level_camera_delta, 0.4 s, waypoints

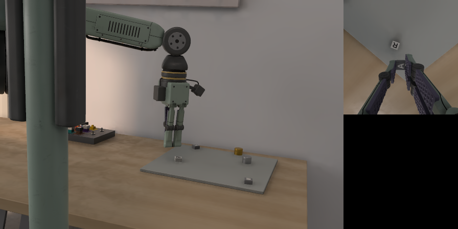R 10 234 952, 0 100 -1, 39 -1 -92, 17. Base. Camera 1027, 1 18 98, 100 -6 0

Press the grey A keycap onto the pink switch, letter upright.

R377500583500532500483 B500500500
